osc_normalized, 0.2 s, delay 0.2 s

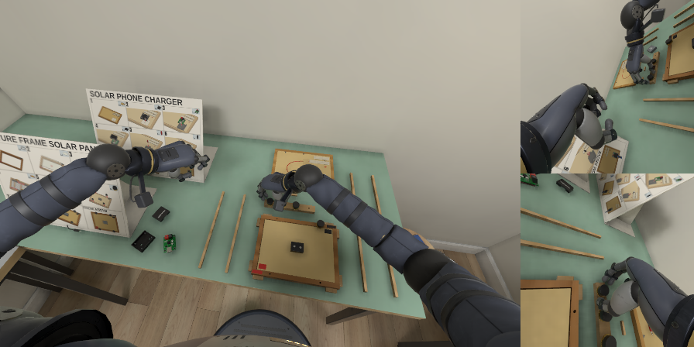R 519 14 33, -1 0 -100, 55 83 0, 34, tips 15 23 124, 24 71 125, 7 71 125, -10 40 66, -22 39 60. L 494 231 190, 33 -9 -94, -57 78 -27, 10, tips 18 -29 106, 18 -65 107, 7 -43 74, -10 -40 66, -21 -39 59. Base. Camera 125 8 678, 62 6 -79, 10 -99 0

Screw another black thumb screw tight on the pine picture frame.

[0.000, 0.000, 0.000, 0.000, 0.000, 0.000, 0.46, -0.001, 0.025, 0.000, -0.003, -0.024, 0.000, 0.000, -0.021, 0.000, 0.000, 0.000, 0.000, 0.000, 0.000, 0.000, 0.000, 0.000, 0.000, 0.000, 0.000, 0.000, 0.79, 0.000, 0.000, 0.000, 0.000, 0.000, 0.000, 0.000, 0.000, 0.000, 0.000, 0.000, 0.000, 0.000, 0.000, 0.000, 0.000, 0.000, 0.000]
